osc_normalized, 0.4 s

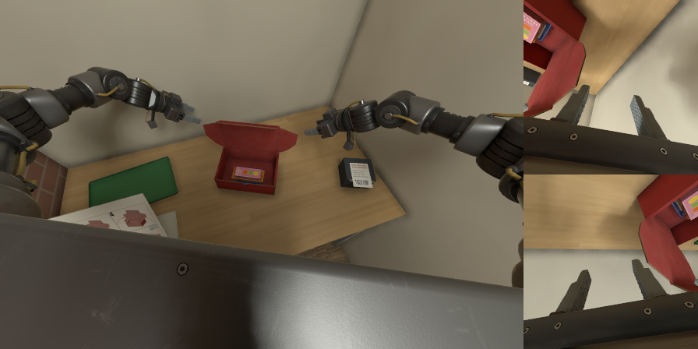R 660 -115 1006, 42 54 -73, -79 62 0, 62. L 663 354 1007, 42 -54 -73, 79 61 0, 62. Base. Head 8 60. Camera 115 10 1565, 49 7 -87, 14 -99 0

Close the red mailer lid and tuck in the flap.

[0.001, 0.163, -0.096, 0.005, -0.003, 0.001, -0.13, -0.022, -0.076, -0.096, 0.010, 0.001, 0.028, -0.13, 0.000, 0.000, 0.000, 0.000, 0.000]
